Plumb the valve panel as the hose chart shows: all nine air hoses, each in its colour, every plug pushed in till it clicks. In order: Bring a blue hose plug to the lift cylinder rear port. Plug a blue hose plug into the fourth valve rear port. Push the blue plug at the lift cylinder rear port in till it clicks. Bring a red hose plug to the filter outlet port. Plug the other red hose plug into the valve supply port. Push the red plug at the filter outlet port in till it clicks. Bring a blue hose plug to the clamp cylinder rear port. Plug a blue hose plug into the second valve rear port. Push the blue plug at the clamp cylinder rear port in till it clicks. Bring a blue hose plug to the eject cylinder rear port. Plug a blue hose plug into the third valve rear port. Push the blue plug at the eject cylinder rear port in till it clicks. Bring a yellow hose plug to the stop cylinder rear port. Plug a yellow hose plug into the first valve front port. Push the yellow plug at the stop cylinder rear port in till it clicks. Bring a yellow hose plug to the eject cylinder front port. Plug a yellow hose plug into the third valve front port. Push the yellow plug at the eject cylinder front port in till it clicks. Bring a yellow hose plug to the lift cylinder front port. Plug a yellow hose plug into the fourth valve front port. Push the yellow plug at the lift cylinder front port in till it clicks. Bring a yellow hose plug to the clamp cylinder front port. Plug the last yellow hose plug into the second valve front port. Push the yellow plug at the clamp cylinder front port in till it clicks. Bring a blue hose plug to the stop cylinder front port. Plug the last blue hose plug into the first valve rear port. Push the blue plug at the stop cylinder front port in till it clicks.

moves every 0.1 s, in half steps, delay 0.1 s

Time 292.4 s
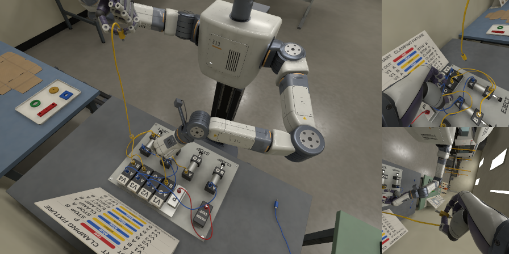C555 R459571368513558419599500516003t518533607i519557608m507545562r490544556l478542551e417596457 L478671344484594530587500549021t515478624i515428625m506456574r490459566l478461559e589631325

hold
hold
hold
hold
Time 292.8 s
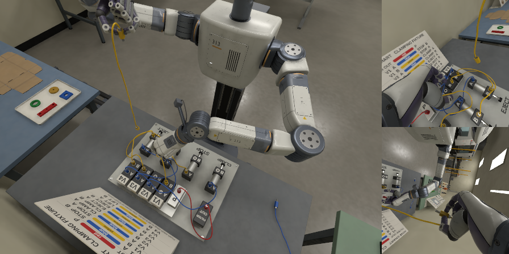C555 R459571368513558419599500516003t518533607i519557608m507545562r490544556l478542551e417596457 L478671344484594530587500549021t515478624i515428625m506456574r490459566l478461559e589631325

hold
hold
hold
hold
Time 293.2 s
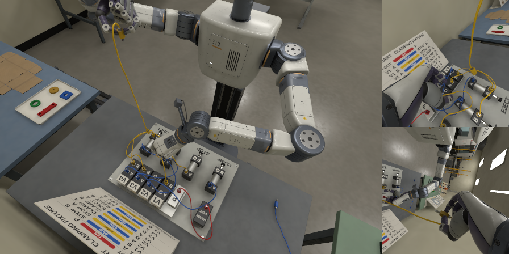C555 R459571368513558419599500516003t518533607i519557608m507545562r490544556l478542551e417596457 L478671344484594530587500549021t515478624i515428625m506456574r490459566l478461559e589631325

hold
hold
hold
hold
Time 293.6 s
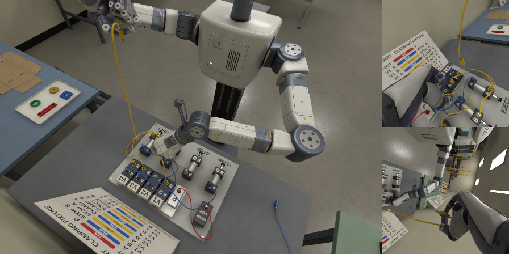C555 R459571368513558419599500516003t518533607i519557608m507545562r490544556l478542551e417596457 L478671344484594530587500549021t515478624i515428625m506456574r490459566l478461559e589631325

hold
hold
hold
hold
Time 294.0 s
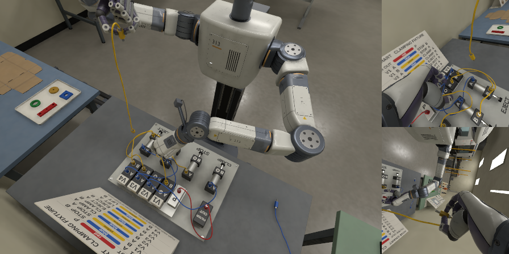C555 R459571368513558419599500516003t518533607i519557608m507545562r490544556l478542551e417596457 L478671344484594530587500549021t515478624i515428625m506456574r490459566l478461559e589631325

hold
hold
hold
hold
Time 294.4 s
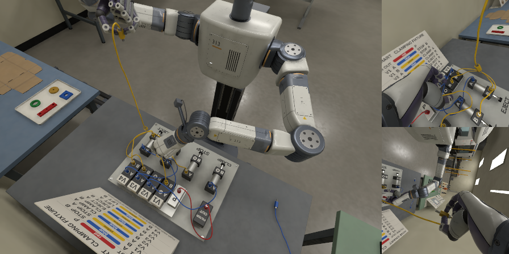C555 R459571368513558419599500516003t518533607i519557608m507545562r490544556l478542551e417596457 L478671344484594530587500549021t515478624i515428625m506456574r490459566l478461559e589631325

hold
hold
hold
hold
